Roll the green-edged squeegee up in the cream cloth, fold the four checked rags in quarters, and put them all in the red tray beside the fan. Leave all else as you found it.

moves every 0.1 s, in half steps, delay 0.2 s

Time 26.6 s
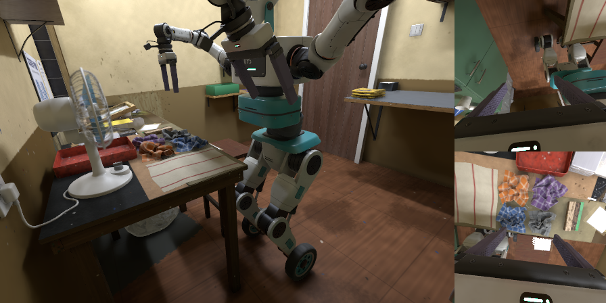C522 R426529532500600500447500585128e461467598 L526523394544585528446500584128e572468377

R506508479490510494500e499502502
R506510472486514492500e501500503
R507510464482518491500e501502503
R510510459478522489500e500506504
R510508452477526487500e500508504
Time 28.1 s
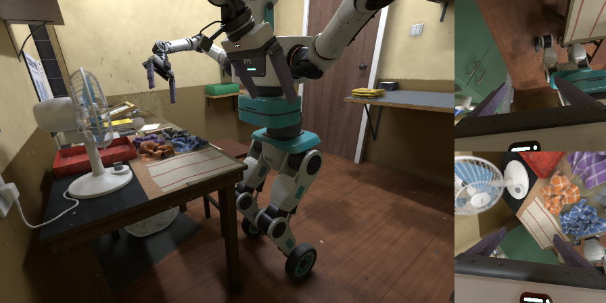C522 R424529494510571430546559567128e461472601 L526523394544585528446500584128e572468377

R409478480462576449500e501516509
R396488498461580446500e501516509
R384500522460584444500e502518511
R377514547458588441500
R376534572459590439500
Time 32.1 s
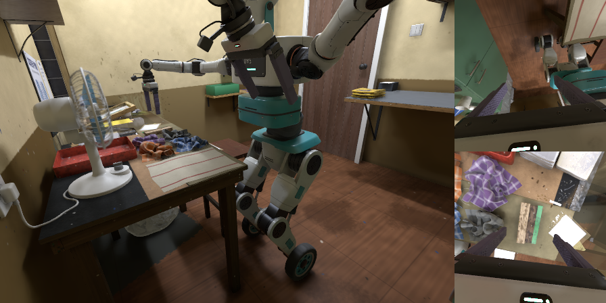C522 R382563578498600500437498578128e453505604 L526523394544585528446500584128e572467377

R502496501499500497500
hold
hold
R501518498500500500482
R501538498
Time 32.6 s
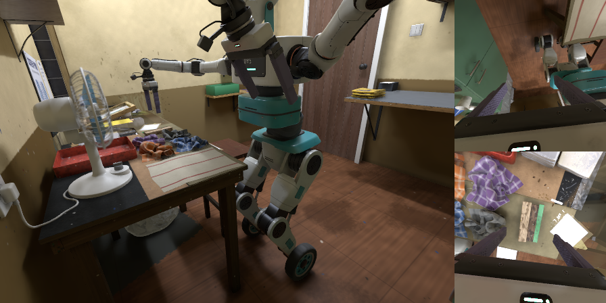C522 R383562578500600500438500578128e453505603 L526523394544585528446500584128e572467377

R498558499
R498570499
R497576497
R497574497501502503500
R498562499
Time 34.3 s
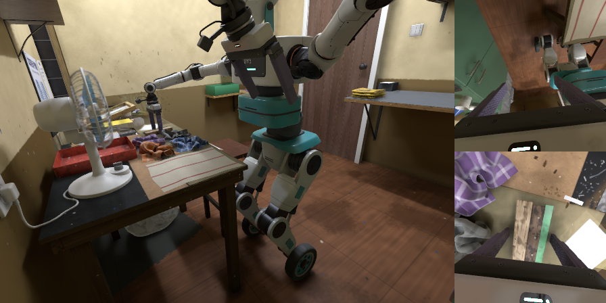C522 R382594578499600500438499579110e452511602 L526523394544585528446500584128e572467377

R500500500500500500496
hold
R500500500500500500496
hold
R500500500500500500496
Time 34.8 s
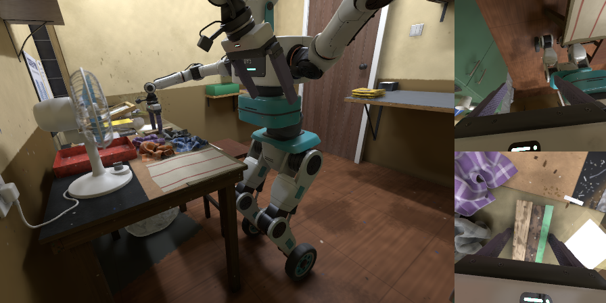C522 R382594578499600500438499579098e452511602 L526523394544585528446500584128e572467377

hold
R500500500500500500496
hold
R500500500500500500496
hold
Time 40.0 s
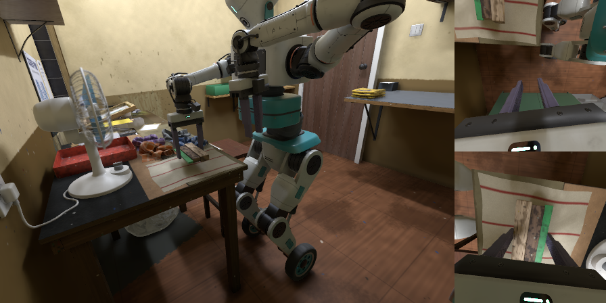C522 R456586452500600501415500447086e435521525 L517555418507600499573496568041e571476373

R499530502 L495514513502518507500
R500524500e501502498 L496512509502514507500
R500516500e501500498 L497508507502510505500
R500506500 L499504504
L499502502500502500500
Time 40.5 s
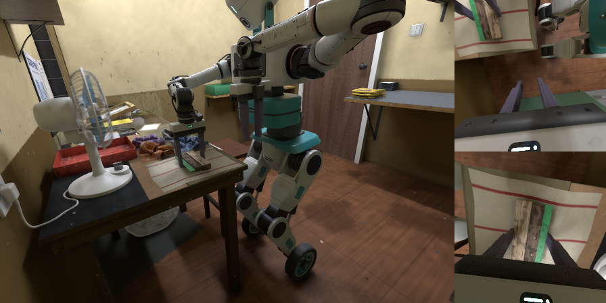C522 R456594452499600500416500447086e436524524 L515559421500600500584500555041e570479372

hold
hold
R500500500502500501519
hold
R499500502500500500500
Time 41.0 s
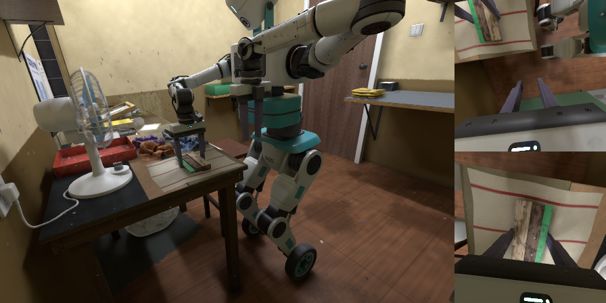C522 R456594452500600500415500447086e436525524 L515560421500600500585500553041e570479372

hold
hold
hold
R501496498
R501474498
R500448500
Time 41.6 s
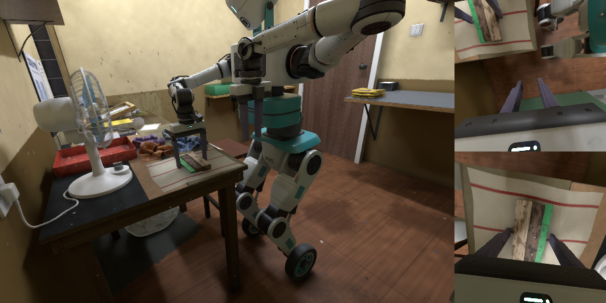C522 R456594452500600500415500447105e436525524 L515560421500600500585500553041e570479372

R500436500
R500438500
R500462500
R500488500
hold
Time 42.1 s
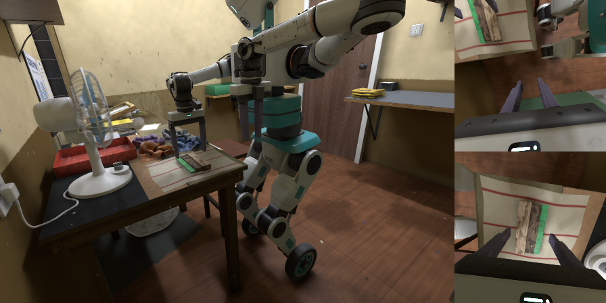C522 R456582452500600500415500447105e435519524 L515559421500600500585500553041e570479372

hold
R510500519500500500496 L492510514500500500492
R519498540 L483520532
R528496560 L475530548
R535494576 L469536557e411488519
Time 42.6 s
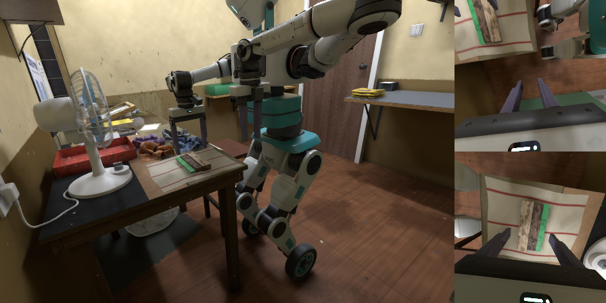C522 R458580455499600500415500447105e434519525 L514561423500600500585500553041e568479372

R539494582501500498496e487498555 L468540561e404490525
R539494582 L467540562
R539494582503500499496 L465540562
R540498580 L468542561
R534518567503500499496 L475552555
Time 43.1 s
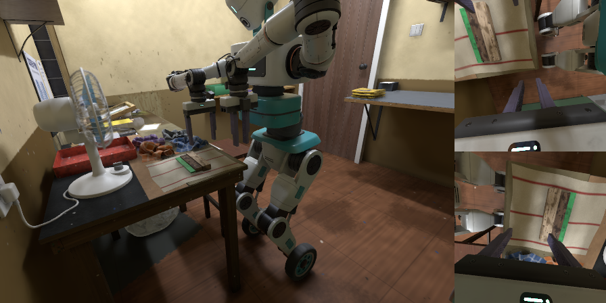C522 R468578475499600499415499447093e431519539 L506571439501600500585500553033e544477378

R530540550 L480560546
R522546532501500498496 L486552531e450528530
R512538518 L493538519
R506522507500500500496 L496520509
hold
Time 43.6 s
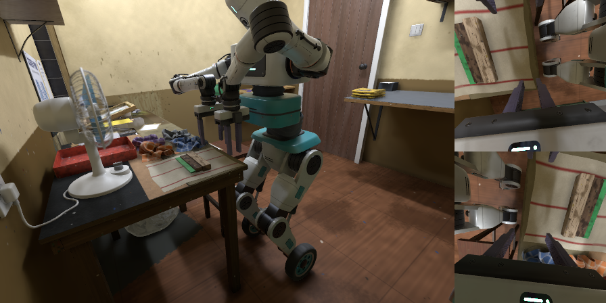C522 R476586489500600500415500447085e432523550 L500585452500600500585500553033e523484388

R500500500502500501496 L500500500
hold
R500500500500500500496
hold
R500500500500498500496
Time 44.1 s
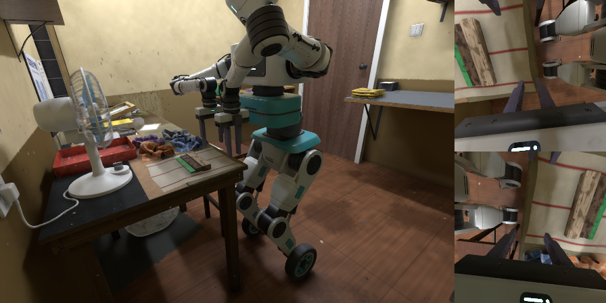C522 R476588490499600501415500447073e432525550 L500587452500600500585500553033e521485389

hold
R500500500500500500496
hold
R500500500500500500496
hold
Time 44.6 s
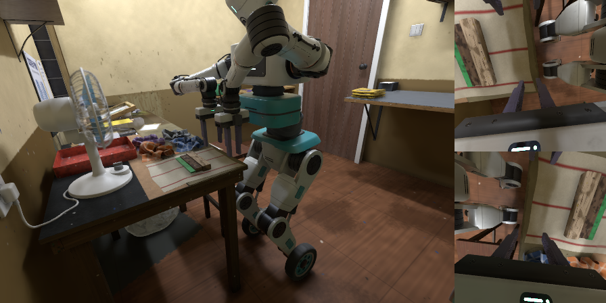C522 R476588490499600500416500446065e432525550 L500587452500600500585500553033e522485389

R500500500500500500496
hold
R500500500500500500496
hold
R500500500500500500496
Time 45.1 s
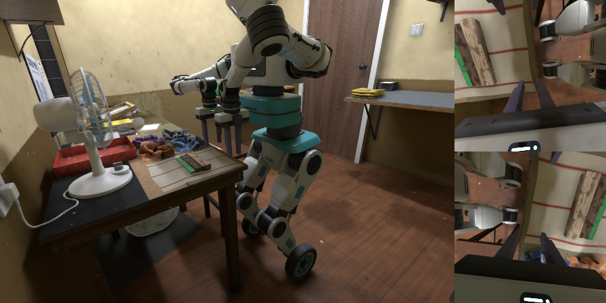C522 R476588490499600500416500446053e432525550 L500587452500600500585500553033e522485389

R500502500500500500479 L498504499
R498514499 L496516499
R496528499 L495528496
R496534499 L495532496
R498530499 L495530496
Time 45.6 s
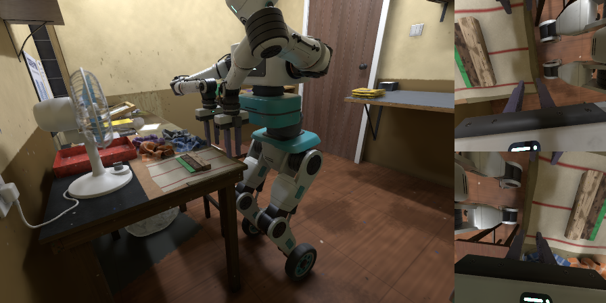C522 R476590490500600500416500446032e433525550 L499589452500600500585500553033e521486389

R498516499
R498504499 L500504500
hold
L500500500
hold
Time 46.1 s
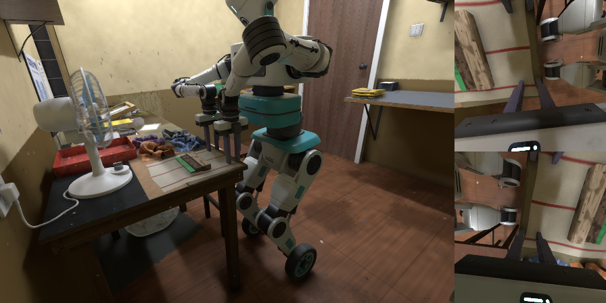C522 R475595489500600500416500446032e434528551 L499594452500600500585500553033e520490389

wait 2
R500504500 L500502500
R500506500
R500506500 L500502500
R500506500 L500502500
L500504500
hold
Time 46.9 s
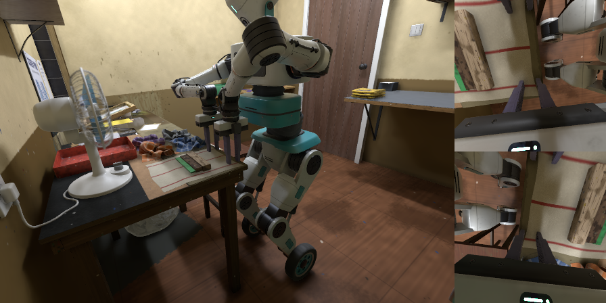C522 R475595489499600500416499446032e434528551 L499594452500600500585500553033e520491389

L500502500
L500502500
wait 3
L500502500
L500504500
hold
L500504500
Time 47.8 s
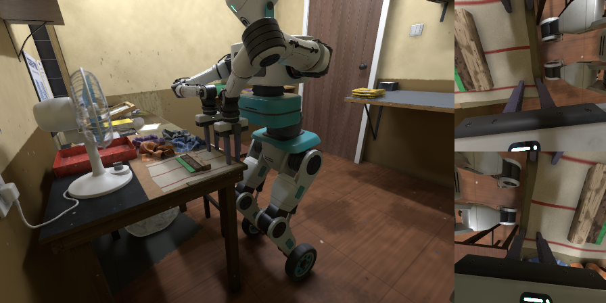C522 R475595489499600500416499446032e434528551 L499595452500600500585500553033e520491389

hold
L500506500
hold
L500504500
hold
hold
R502506501501500498495 L500504500500500500495
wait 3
R502506501501500498495 L500504500501500498495
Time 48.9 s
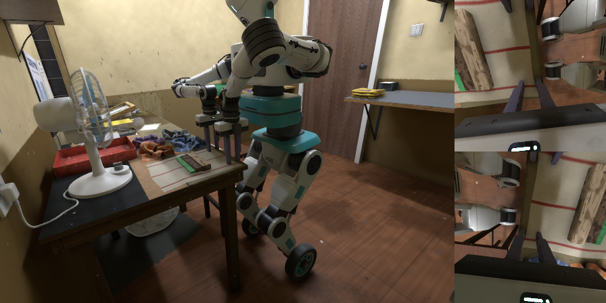C522 R475595489499600500416499446027e434528552 L499595452499600500584501554033e519491389

hold
R501508503503500499495 L502504501501500498495
hold
R503506503501500498495 L502506501500500500495
hold
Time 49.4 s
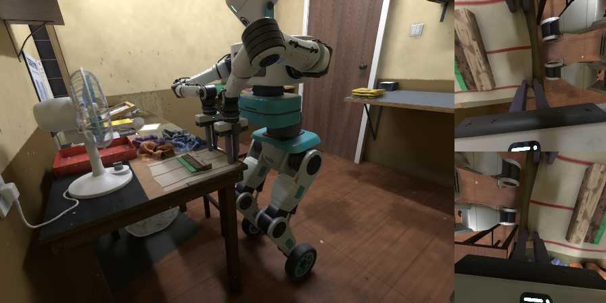C522 R475595489499600500416499446017e434528551 L498595452500600500584500554018e519491389

R501506503501500498496 L502504501501500498496
hold
R501508503503500499497 L500506500501500498497
R501506503
hold
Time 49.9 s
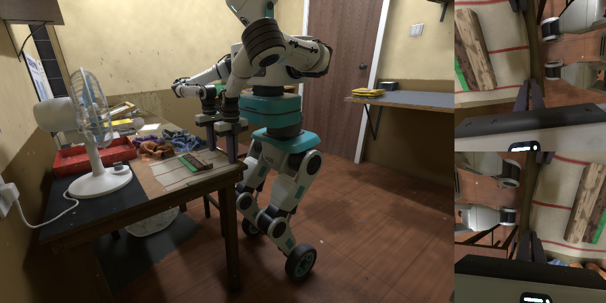C522 R475595489499600499416499446002e434528552 L498595452500600500584500554002e519491389

hold
L502506501500500500497
hold
R501508503
L500504500501500498504
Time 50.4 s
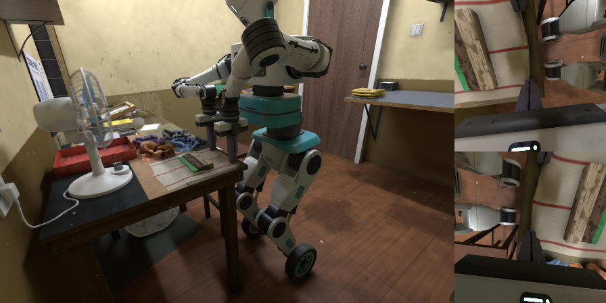C522 R475595489499600500416499446002e434528552 L498595452499600500584501554002e519491389

R501506503
hold
L500506500
hold
R501508503
L502504501
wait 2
R500498500 L499496497
R498486499 L497484497
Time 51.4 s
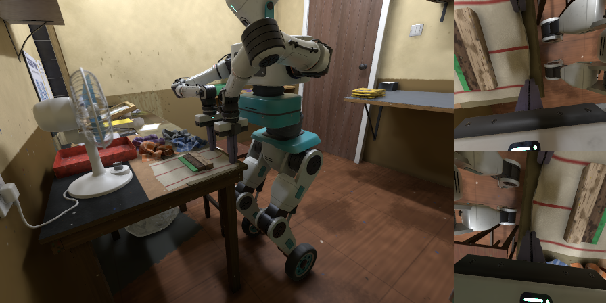C522 R475595489499600500416499446002e434528552 L498595452500600500584500554002e519491389

R493472495 L495470496
R491462495 L495464496500502500500
R488462493 L488462493
R483464489 L485464490
R481466488 L481464488
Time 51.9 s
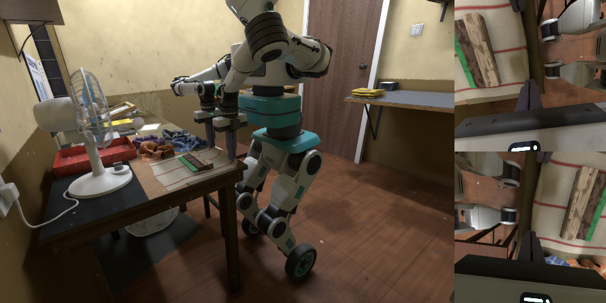C522 R474590489500600500416500446002e433526551 L498590451500600500585500553002e521488388

R481466488 L481466488
R478470485 L477470487
R472474483 L472476483
R470476482 L471478480
R471478480 L469478480e510488495
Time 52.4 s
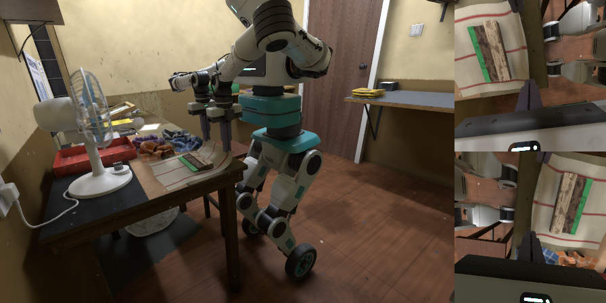C522 R469580485500600500416500446002e431520550 L492580448500600500585500553002e525483387

R469484480 L467482479e504490501
R466488478 L467488479e503498499
R466492478501500498500 L466492478e501502498
R467496479 L466496478503500499500e498506499
R467502479502500494500 L467502481505500493500
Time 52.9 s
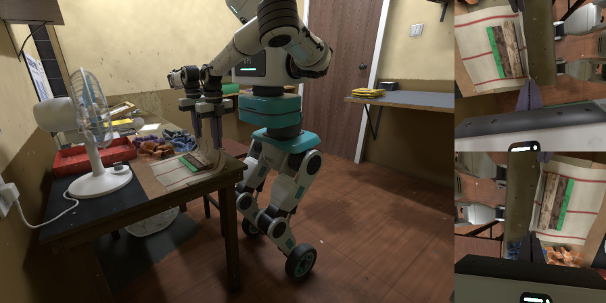C522 R460575480500600501416500446002e430517548 L484575442500600500585500553002e527481386

R467506479506502490500 L470506482506500490500
R469510481509500487500 L470510482507500488500
R472514483509500487500 L473514481509500487500
R474520484509500487500 L475520482510500485500
R476524484510500485500 L474524484510500485500
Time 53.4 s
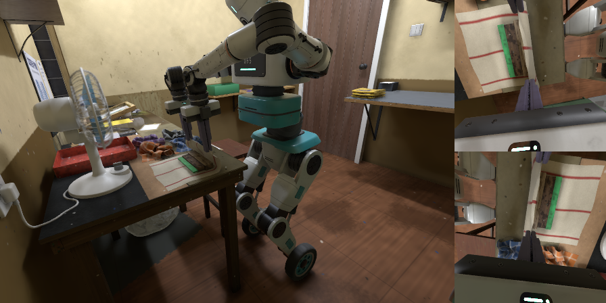C522 R451576474508600505416510447002e431517544 L475575437508600505584491553002e524485387

R479526488508500484500 L477526487509500487500
R481530488507500488500 L481530488507500488500
R485534490509500488500 L485534490507500488500
R488534493509500488500 L486534492507500488500
R490528494505500491500 L491528495505500491500
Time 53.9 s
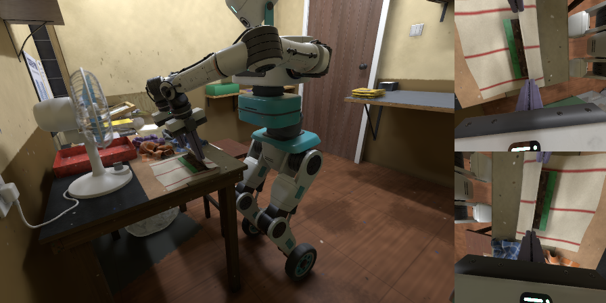C522 R445582470522596514418526448002e432520536 L468582433522597514582474551002e518495390

R493518495501500496500 L495520496502500494500
R499510497
hold
L500500500
hold
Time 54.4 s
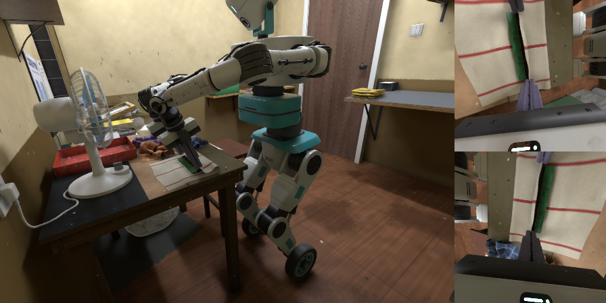C522 R443589469529594519421534450002e434523531 L466588431529594518580465550002e514502394

R499500502501500498528 L500500500502500501528
Le500494500
R500500500
hold
hold
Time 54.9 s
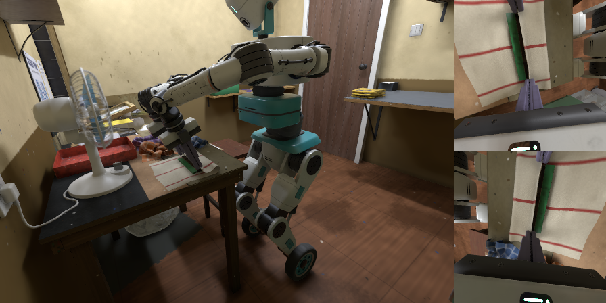C522 R443589469530594519421535450004e434523531 L466588431529594519580466549002e514502394

hold
hold
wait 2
R499496497 L498498499
R495492496 L495496496498498499500
R487492491499500504500 L488496491497498501500
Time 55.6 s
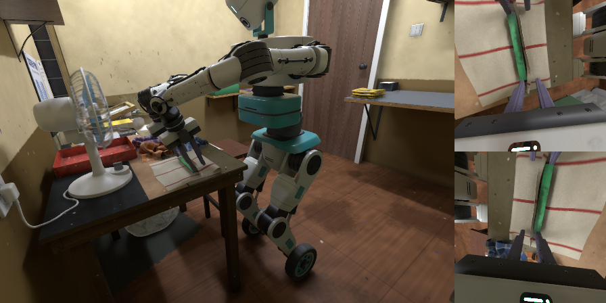C522 R443589469530594519421535450030e434523531 L466588431529594519580466549030e514501394

R479496488497500507500 L481498488496500505500
R474498484495500509500 L476500484495500509500
R472498483495502509500 L472498483494500510500
R471496480493500512500e497482497 L470496482493500512500
R471492480491500513500e495482502 L469492481492500514500
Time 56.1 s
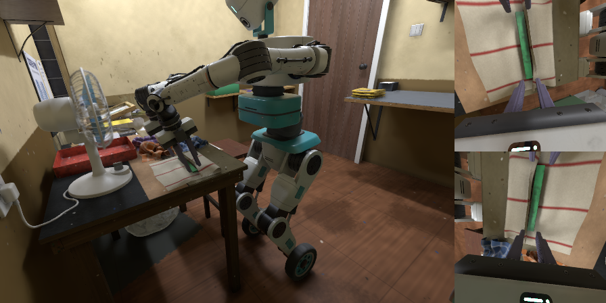C522 R438587466525596516419530449030e434522529 L462587428525596516581471551030e513501395

R469486481489500517500 L469486480489500517500
R467482481485500522500 L468482477486500520500
R464490477484500524500 L464490477485500522500e508474495
R463502475485500522500 L462502477484500524500e506482496
R461508474485500522500 L461508474484500524500e506488496
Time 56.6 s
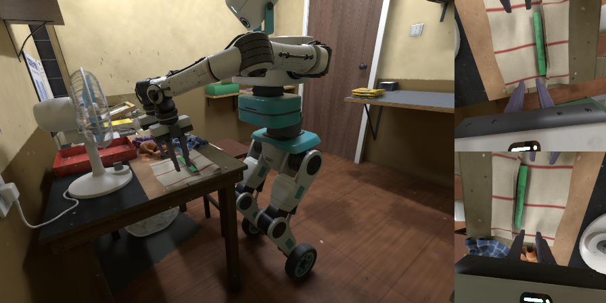C522 R429584460509599506416510447030e433518531 L453584423509599506584489553030e514497394

R462510477485500522500 L463510475487500523500e506490496
R469508481488500519500 L469506480489500517500
R480506486493500512500 L479504488493500512500
R490502492495500507500 L490502494497500507500
hold
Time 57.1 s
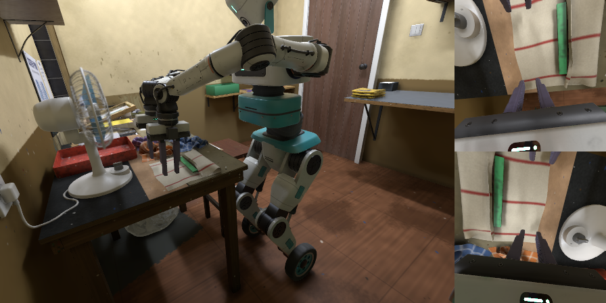C522 R420586454489599494416488447030e432517533 L443586417490599494584512553030e515493393

L500500500
hold
hold
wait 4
R518494503503500497492 L512494518501500498492
R542488508504500495500 L524488537502500494500
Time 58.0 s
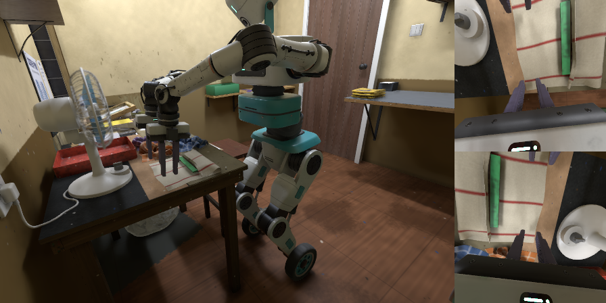C522 R419586454488599492416485447030e432518534 L443586416487599493584514553030e516493393

R564480512505500493500 L534480556504500491500
R575476516505500491500 L542476570506500490500e496480509
R581478523506500490500 L550478571506500490500e499476508
R581484529506500490500 L559484564505500491500e504480501
R580492537505500491500 L568492558505500491500e508486495
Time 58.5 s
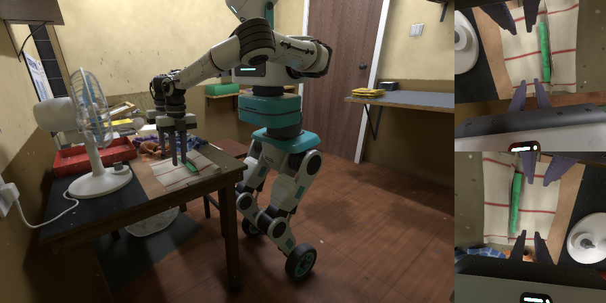C522 R434582457493600496416492447022e432517534 L451582430494600496584507553022e515490394

R573504543505500491500 L570502551505500491500e509492493
R554518534 L553518535504500495500e503500497
R533530521503500497500 L531530520503500497500
R512532509 L514532508
R500530500501500498500 L500528500
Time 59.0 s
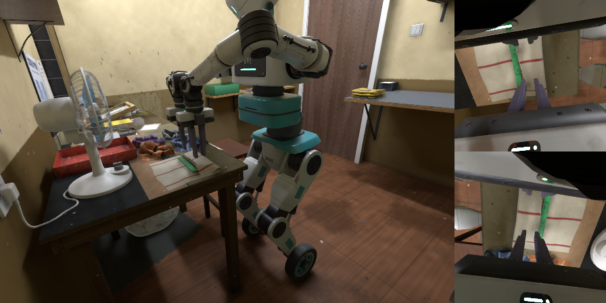C522 R452582466499600500415499447022e432519538 L467583443499600500584501554022e517486393

R490518494 L490520494
R481508488 L482510486
R478506485 L480506486
R480508486 L481506488
R483508489 L481508488
